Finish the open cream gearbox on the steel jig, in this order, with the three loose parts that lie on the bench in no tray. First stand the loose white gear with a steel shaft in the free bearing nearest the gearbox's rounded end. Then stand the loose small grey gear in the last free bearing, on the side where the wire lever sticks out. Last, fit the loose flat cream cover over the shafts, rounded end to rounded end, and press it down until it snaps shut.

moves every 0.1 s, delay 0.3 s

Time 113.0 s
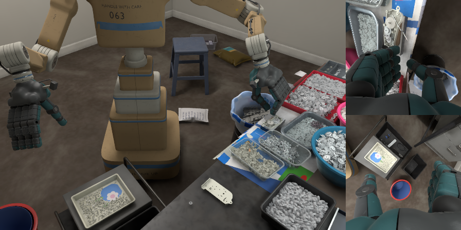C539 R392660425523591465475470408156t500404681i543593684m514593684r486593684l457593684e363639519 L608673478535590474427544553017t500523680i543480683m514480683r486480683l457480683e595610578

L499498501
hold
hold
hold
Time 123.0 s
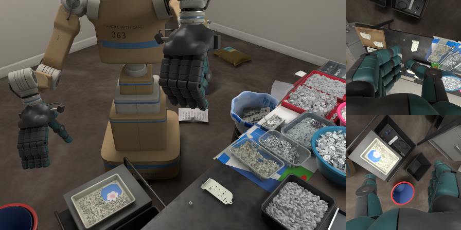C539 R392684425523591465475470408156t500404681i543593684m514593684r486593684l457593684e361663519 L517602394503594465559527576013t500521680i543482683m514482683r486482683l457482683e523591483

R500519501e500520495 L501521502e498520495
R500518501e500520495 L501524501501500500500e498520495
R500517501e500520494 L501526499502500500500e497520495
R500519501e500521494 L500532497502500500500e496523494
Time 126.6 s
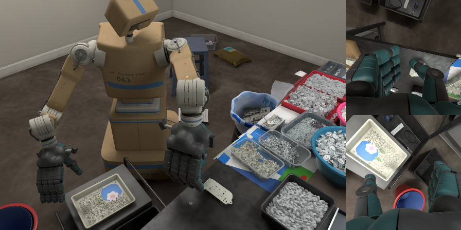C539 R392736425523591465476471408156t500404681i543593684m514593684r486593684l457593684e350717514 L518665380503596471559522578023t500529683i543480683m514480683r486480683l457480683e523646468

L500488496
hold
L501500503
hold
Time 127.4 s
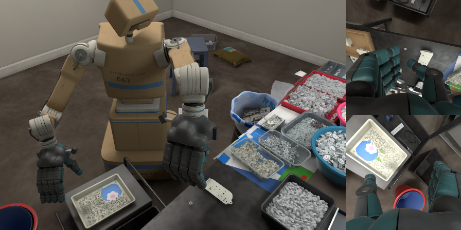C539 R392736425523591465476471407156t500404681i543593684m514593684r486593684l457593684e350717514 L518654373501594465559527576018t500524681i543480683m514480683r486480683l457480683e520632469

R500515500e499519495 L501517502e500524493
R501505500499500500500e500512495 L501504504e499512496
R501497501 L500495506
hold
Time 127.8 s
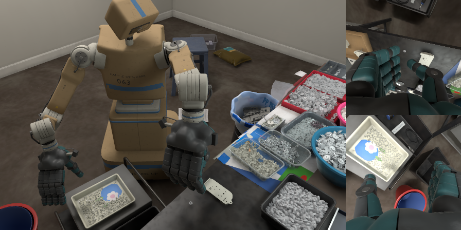C539 R392740425523591466476472407156t500404681i543593684m514593684r486593684l457593684e350721514 L518658373501594465559527576018t500524681i543480683m514480683r486480683l457480683e520640468

L500500503
hold
hold
hold
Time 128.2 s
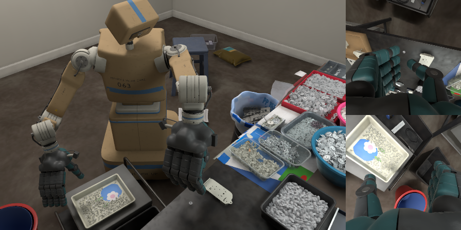C539 R392742425523591465476471407156t500404681i543593684m514593684r486593684l457593684e348723513 L518660373501593464559528576018t500524681i543480683m514480683r486480683l457480683e521644466

hold
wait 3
L500509498t500498499
L500519493500499499500t500493497i500502499m500502499r500502499l500502499
L500524491t500497499i500501500m500501500r500501500l500501500
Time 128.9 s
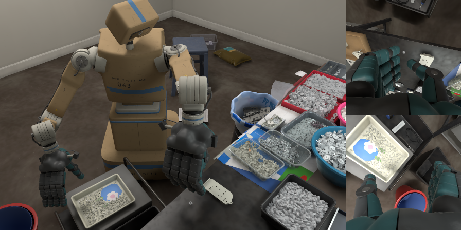C539 R392743425523591466476471407156t500404681i543593684m514593684r486593684l457593684e349724513 L518661373501594465559527576018t500524681i543480683m514480683r486480683l457480683e521643466

L500520493499500499500t500492497i500503499m500503499r500503499l500503499
R500497501 L500511497t500488496i500505499m500505499r500505499l500505499
L500503501t500486494i500506498m500506498r500506498l500506498
Lt500505502i500499501m500499501r500499501l500499501
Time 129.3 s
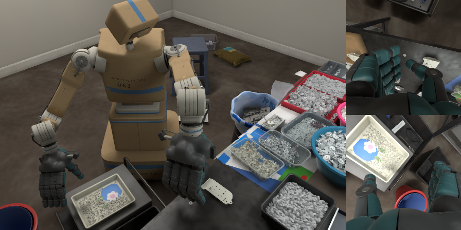C539 R392743425523591466476471407156t500404681i543593684m514593684r486593684l457593684e349724513 L518669369503594466559526576014t500521679i543481683m514481683r486481683l457481683e520645466

Lt500509504
hold
hold
hold
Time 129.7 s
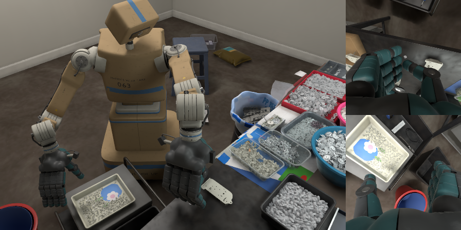C539 R392743425523591466476471407156t500404681i543593684m514593684r486593684l457593684e348723513 L518671368503594465559527576003t500514677i543484682m514484682r486484682l457484682e520646466

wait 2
L502503502
L502507501
L502508501
L501506502
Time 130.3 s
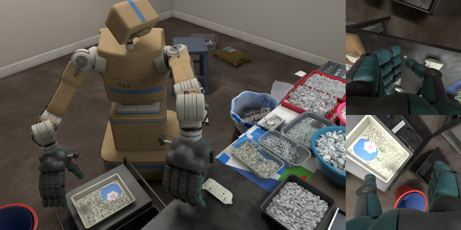C539 R392743425523591466476471407156t500404681i543593684m514593684r486593684l457593684e348723513 L518671368503594465559527576013t500521680i543482683m514482683r486482683l457482683e520647466

L501503503
L500502504
L500501504
L500502503
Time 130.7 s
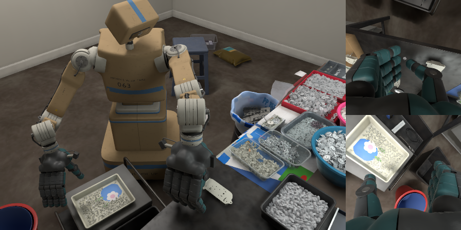C539 R392743425523591466476471407156t500404681i543593684m514593684r486593684l457593684e348723513 L518674367503594465559527576013t500521680i543482683m514482683r486482683l457482683e520648466

hold
hold
hold
Lt500498500i500502500m500502500r500502500l500502500
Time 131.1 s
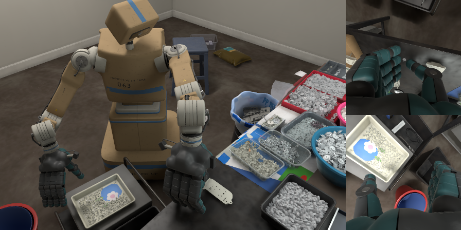C539 R392743425523591466476471407156t500404681i543593684m514593684r486593684l457593684e348723513 L518675367503594465559527576013t500521680i543482683m514482683r486482683l457482683e520650466

Lt500495500i500504500m500504500r500504500l500504500
Li500505500m500505500r500505500l500505500
Lt500495500i500505500m500505500r500505500l500505500
Lt500495500i500505500m500505500r500505500l500505500
Lt500495500i500505500m500505500r500505500l500505500
Lt500495500i500504500m500504500r500504500l500504500
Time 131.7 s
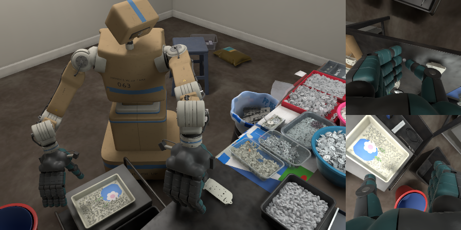C539 R392743425523591466476471407156t500404681i543593684m514593684r486593684l457593684e348723513 L518676367503594465559527576008t500519680i543485683m514485683r486485683l457485683e520650466

Lt500499500i500501500m500501500r500501500l500501500
Lt500496499i500501500m500501500r500501500l500501500
Lt500496498i500502499m500502499r500502499l500502499
L501499504
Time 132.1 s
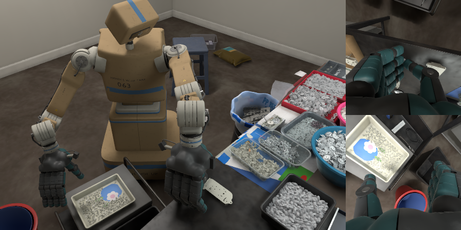C539 R392743425523591466476471407156t500404681i543593684m514593684r486593684l457593684e348723513 L518676367503594465559527576000t500514680i543491683m514491683r486491683l457491683e520650466

hold
Li500501500m500501500r500501500l500501500
hold
hold
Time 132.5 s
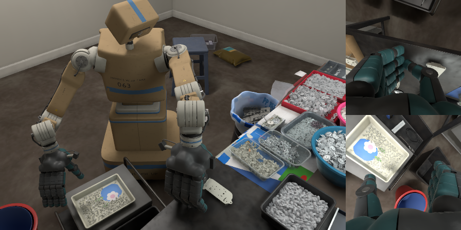C539 R392743425523591466476471407156t500404681i543593684m514593684r486593684l457593684e348723513 L518676367503594465559527576000t500511679i543492683m514492683r486492683l457492683e520650466

L501499503
Lt500499500
L501500503
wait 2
L501490504
L501480505
L500474504
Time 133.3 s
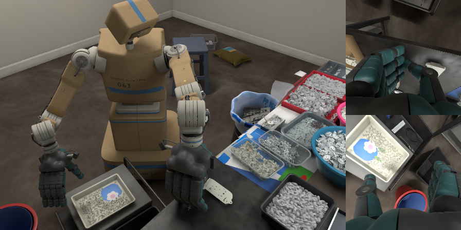C539 R392743425523591466476471407156t500404681i543593684m514593684r486593684l457593684e348723513 L519676368503594465559527576000t500511680i543492683m514492683r486492683l457492683e521650466

L500477503500500500500
L500486504
hold
hold
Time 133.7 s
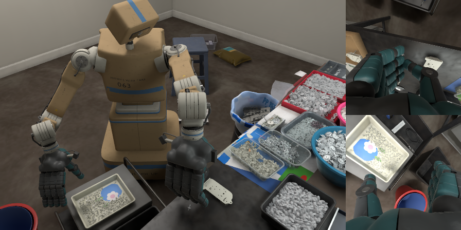C539 R392743425523591466476471407156t500404681i543593684m514593684r486593684l457593684e348723513 L519668368503594465559527576000t500511680i543493683m514493683r486493683l457493683e519644466

hold
hold
Lt500503500i500496500m500496500r500496500l500496500
Lt500510500i500489500m500490500r500490500l500489500
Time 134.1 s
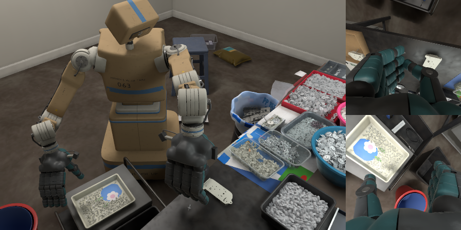C539 R392743425523591466476471407156t500404681i543593684m514593684r486593684l457593684e349724513 L519666368503594465559526576000t500511680i543493683m514493683r486493683l457493683e518639467

Lt500514500i500485500m500487500r500487500l500485500
Lt500513500m500488500r500488500
hold
hold
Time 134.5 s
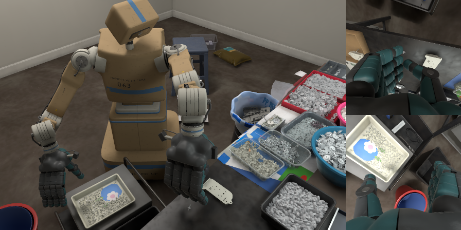C539 R392743425523591466476471407156t500404681i543593684m514593684r486593684l457593684e348723513 L519666368503594465559526576000t500514680i543489683m514489683r486489683l457489683e518639467

hold
hold
hold
hold
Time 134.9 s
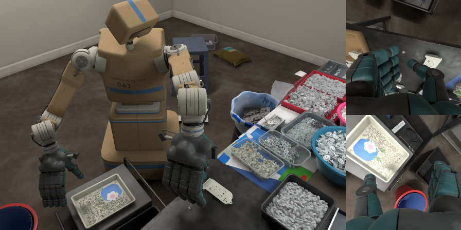C539 R392743425523591466476471407156t500404681i543593684m514593684r486593684l457593684e348723513 L519666368503594465559526576023t500526680i543477683m514477683r486477683l457477683e518639467

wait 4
L503499503498504496500
L505498502496509491500
L506499502496511489500
L507499501495512488500
L507499501495513487500
L507500501496513487500
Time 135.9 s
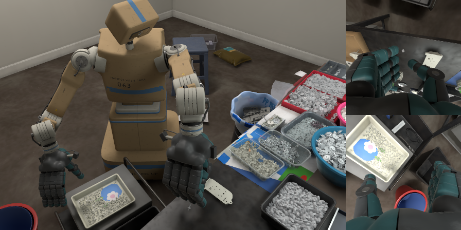C539 R392743425523591466476471407156t500404681i543593684m514593684r486593684l457593684e348723513 L519666367506593463564525573024t500527680i543477683m514477683r486477683l457477683e519643466

L507499501496512488500
L507499501495512488500
L507500501495512487500
L507502501496511488500
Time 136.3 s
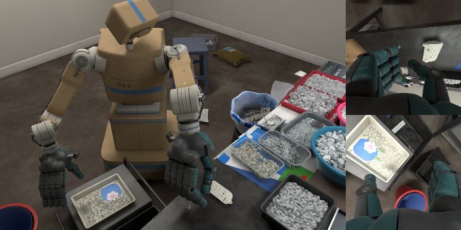C539 R392743425523591466476471407156t500404681i543593684m514593684r486593684l457593684e348723513 L522666367516587453582515555024t500527680i543477683m514477683r486477683l457477683e521655466

L505508501497507493500
L503513501499503497500
L501510501500501499500
hold
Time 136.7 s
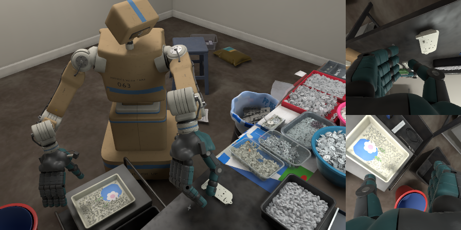C539 R392743425523591466476471407156t500404681i543593684m514593684r486593684l457593684e348723513 L525666366522580444592502539024t500527680i543477683m514477683r486477683l457477683e523665467

hold
hold
L501500502
L500502502
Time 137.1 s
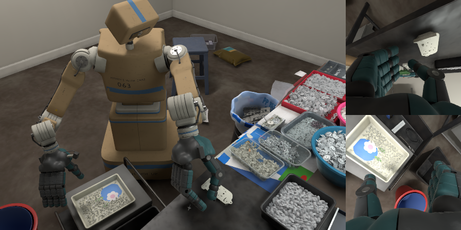C539 R392743425523591466476471407156t500404681i543593684m514593684r486593684l457593684e348723513 L526671366523579443593500536024t500527680i543477683m514477683r486477683l457477683e524670467

hold
hold
hold
L501499502
